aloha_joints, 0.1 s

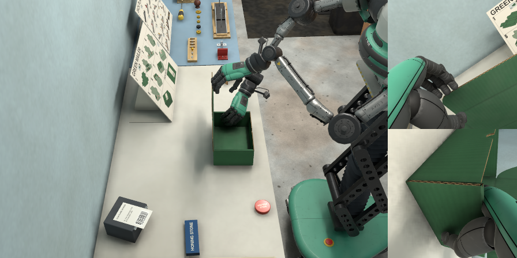R joints 66 29 -120 61 46 14 -20, 560 -118 832, 67 2 -75, -2 100 2, 4, tips 16 36 124, 21 56 124, 4 55 125, -12 54 122, -27 54 109. L joints 47 18 -45 98 11 -78 46, 585 37 1140, 26 -6 -96, -96 4 -27, 36, tips 15 -21 124, 21 -72 125, 4 -72 125, -12 -73 122, -28 -75 109. Torso joints 424. Base. Camera 661 1236 2085, 2 -72 -69, -100 0 -4
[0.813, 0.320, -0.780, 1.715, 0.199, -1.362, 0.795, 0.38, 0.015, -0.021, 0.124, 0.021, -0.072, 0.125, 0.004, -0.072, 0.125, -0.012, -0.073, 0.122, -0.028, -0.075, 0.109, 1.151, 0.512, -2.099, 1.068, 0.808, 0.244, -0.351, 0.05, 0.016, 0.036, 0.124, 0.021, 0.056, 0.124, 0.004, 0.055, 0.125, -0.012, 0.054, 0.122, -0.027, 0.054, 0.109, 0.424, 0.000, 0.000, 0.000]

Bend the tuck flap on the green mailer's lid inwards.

[0.866, 0.261, -0.782, 1.563, 0.172, -1.292, 0.790, 0.38, 0.015, -0.021, 0.124, 0.021, -0.072, 0.125, 0.004, -0.073, 0.125, -0.012, -0.073, 0.122, -0.028, -0.076, 0.109, 1.137, 0.513, -2.083, 1.059, 0.808, 0.249, -0.368, 0.00, 0.016, 0.054, 0.117, 0.020, 0.048, 0.121, 0.005, 0.050, 0.123, -0.012, 0.052, 0.120, -0.027, 0.054, 0.109, 0.424, 0.000, 0.000, 0.000]
